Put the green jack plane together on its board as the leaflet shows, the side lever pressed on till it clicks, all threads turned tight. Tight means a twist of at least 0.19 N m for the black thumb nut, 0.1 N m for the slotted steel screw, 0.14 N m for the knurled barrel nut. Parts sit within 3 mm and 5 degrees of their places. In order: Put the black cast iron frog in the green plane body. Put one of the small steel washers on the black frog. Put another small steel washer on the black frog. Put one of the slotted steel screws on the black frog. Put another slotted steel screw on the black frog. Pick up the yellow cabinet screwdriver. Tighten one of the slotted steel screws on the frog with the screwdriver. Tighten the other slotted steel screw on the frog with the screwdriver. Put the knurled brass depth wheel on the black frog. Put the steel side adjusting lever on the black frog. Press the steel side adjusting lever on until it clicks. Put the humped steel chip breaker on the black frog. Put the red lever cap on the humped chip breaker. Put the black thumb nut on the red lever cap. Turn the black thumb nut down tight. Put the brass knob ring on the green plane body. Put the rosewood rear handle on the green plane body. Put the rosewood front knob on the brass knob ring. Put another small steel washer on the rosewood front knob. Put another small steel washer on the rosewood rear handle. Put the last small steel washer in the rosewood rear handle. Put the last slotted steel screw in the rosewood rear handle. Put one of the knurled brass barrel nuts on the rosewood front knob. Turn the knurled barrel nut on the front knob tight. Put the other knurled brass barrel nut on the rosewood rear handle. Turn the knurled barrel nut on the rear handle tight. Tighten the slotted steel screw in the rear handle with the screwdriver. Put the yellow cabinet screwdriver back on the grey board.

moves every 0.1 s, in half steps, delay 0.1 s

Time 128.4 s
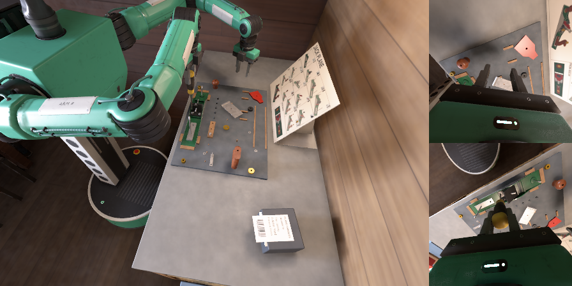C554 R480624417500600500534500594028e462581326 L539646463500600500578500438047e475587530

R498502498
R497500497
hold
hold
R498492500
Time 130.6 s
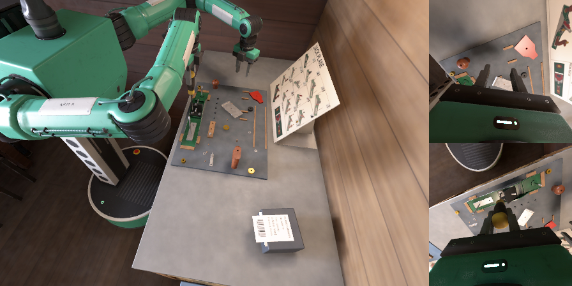C554 R480624417500600501532500595028e462581326 L539646463500600500578500438047e475587530

R497500497500508500500
R497500497500526500500
R497500497500504500500
R497500497500478500500
R498500500500496502500
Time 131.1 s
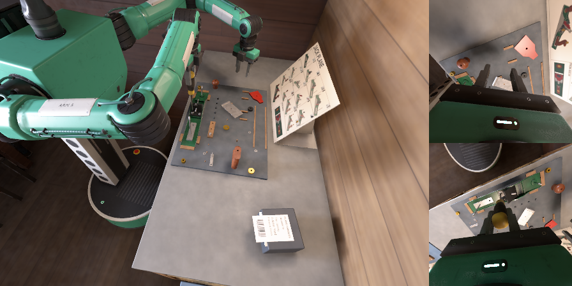C554 R480624416500600501532499595028e462582325 L539646463500600500578500438047e475587530

R498500500500524502500e499492504
R496500501500514500500
R496500501500492500500
R498500502500488500500
hold
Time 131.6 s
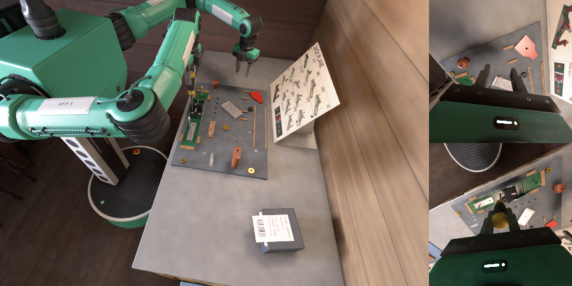C554 R480624417500600501534499594028e462580326 L539646463500600500578500438047e475587530

hold
hold
R496494499
R496486499
hold
hold
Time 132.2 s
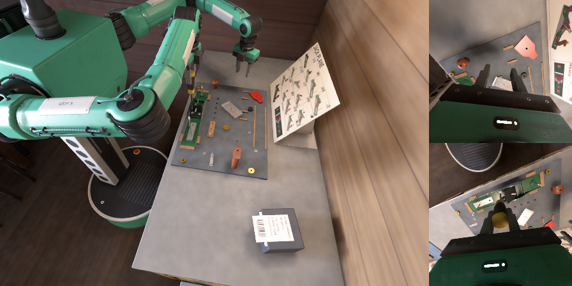C554 R480623417500600501533499594028e462580326 L539646463500600500578500438047e475587530

hold
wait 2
R498502500500512500500
R498506502500522500500
R498506502
R498504500500504500500
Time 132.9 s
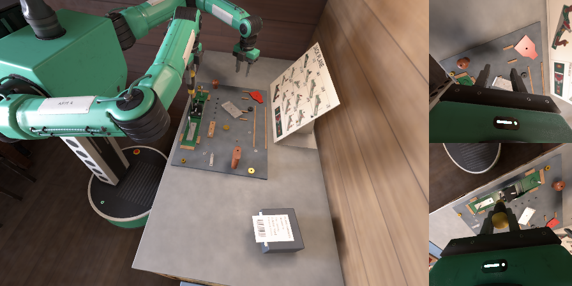C554 R480624417499600501542500591028e462580326 L539646463500600500578500438047e475587530

hold
hold
hold
R497500497500490498500
R496500499500486498500
R498500500500508500500
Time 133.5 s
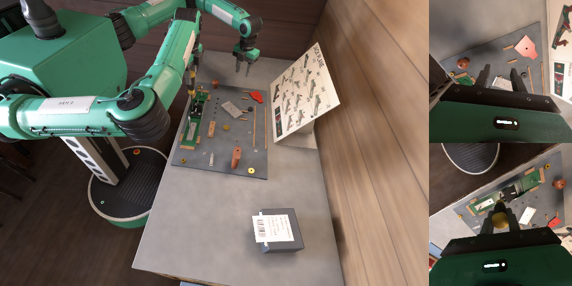C554 R480624417500600501540499592028e462580326 L539646463500600500578500438047e475587530

R498500500500526500500
R498500500500504500500
R498500502500478500500
R498500500500496500500
R497500497500522498500
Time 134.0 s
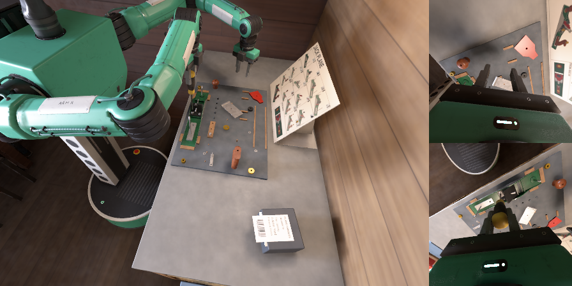C554 R481624417499600500539500592028e462580327 L539646463500600500578500438047e475587530

R497500495500514498500
R497500495500492500500
hold
R497500497500496500500
hold
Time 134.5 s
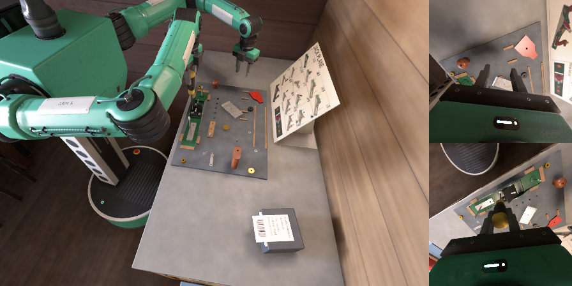C554 R481624417500600501543499590028e462580326 L539646463500600500578500438047e475587530

hold
R498492500
R498486500
R496488499
hold
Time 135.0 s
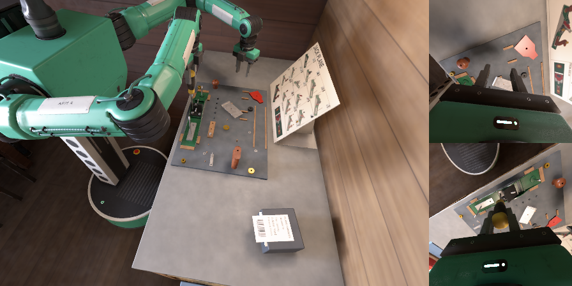C554 R481623417499600501543499590028e462580326 L539646463500600500578500438047e475587530

hold
hold
hold
R498502498500508500500
R497506495500514500500
R497508497500510498500
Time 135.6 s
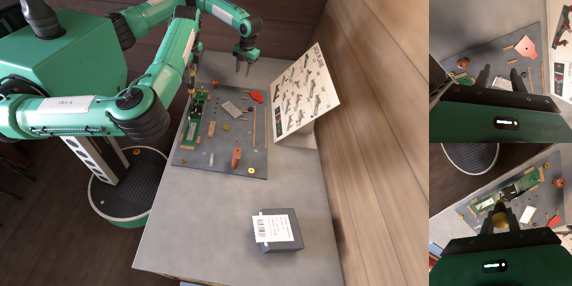C554 R481623417499600501545499589028e462579326 L539646463500600500578500438047e475587530

hold
R498500500
hold
hold
hold
R497500497500492500500
